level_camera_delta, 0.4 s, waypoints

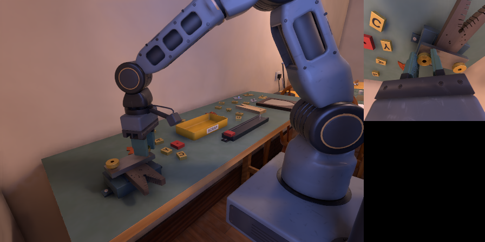R -111 240 449, 1 100 0, -30 1 -95, 29. Base. Camera 316, -2 35 94, 100 5 0

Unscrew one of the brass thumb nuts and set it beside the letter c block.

R500499500499394500487 B500500500
